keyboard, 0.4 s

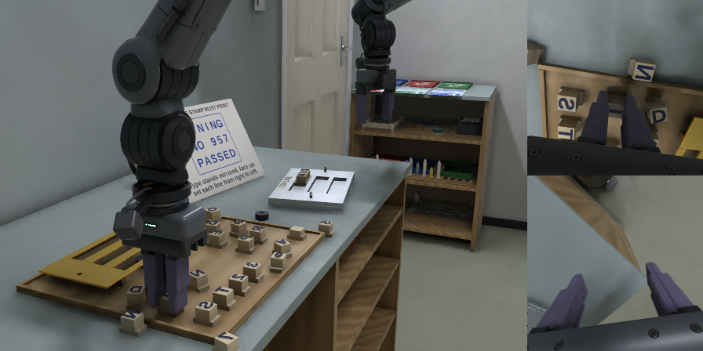R 287 269 1472, 0 100 0, 87 0 48, 74. L -124 352 657, 0 100 0, -90 0 44, 20. Base. Camera 382, 0 28 96, 100 1 0

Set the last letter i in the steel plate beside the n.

L> d7 r44 w17 x10
